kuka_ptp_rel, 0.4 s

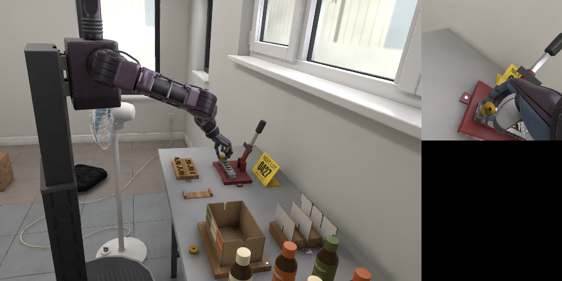R joints 71 19 -108 80 35 -72 111, 558 -70 57, 1 0 -100, 88 -47 1, 19, tips 8 23 104, 20 54 105, 3 55 105, -8 35 48, -18 35 43. Torso joints 806. Base. Camera -94 -1102 612, 46 81 -37, 88 -47 6

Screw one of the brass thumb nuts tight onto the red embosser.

PTP_REL {A1 0.46, A2 0.86, A3 -0.29, A4 1.02, A5 -0.59, A6 1.82, A7 -2.05}
GRIP(34.6)
SET_thumb({thumb_x -7.4, thumb_y -26.3, thumb_z 4.5})
SET_index({index_x 3.1, index_y 21.1, index_z 3.3})
SET_middle({middle_x -1.2, middle_y 18.5, middle_z 3.4})
SET_ring({ring_x 0.1, ring_y -0.8, ring_z 3.0})
